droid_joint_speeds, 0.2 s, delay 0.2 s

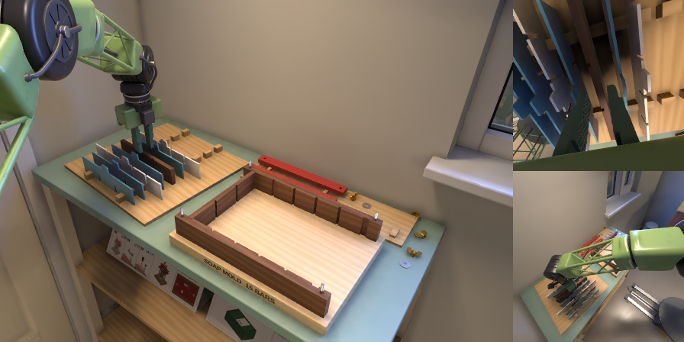R joints -16 61 58 0 62 -51, 1068 289 72, -1 0 -100, 92 -40 -1, 25. Torso joints 681. Base. Camera 256 -281 632, 80 24 -55, 31 -95 3

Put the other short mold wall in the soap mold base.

[0.00, 0.07, 0.07, -0.01, -0.16, -0.02, 0.76, 0.001, 0.000, 0.000, 0.00]
